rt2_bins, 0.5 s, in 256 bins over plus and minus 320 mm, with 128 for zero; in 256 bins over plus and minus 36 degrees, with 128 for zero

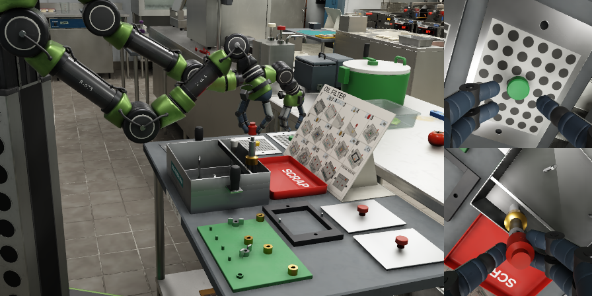R 633 36 214, -4 1 -100, -97 24 4, 15, tips 0 -17 145, 12 16 147, -12 15 146. L 711 594 61, 0 0 -100, 70 72 0, 37, tips 0 27 145, 12 -26 147, -12 -26 147. Base. Camera 831 -1369 650, -19 92 -33, 98 21 2

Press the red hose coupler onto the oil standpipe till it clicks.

0 128 128 126 134 136 128 255 128 128 128 128 128 128 128 128 128 128 128 128 128 128 128 180 128 128 128 128 128 128 128 128 128 128 128 128
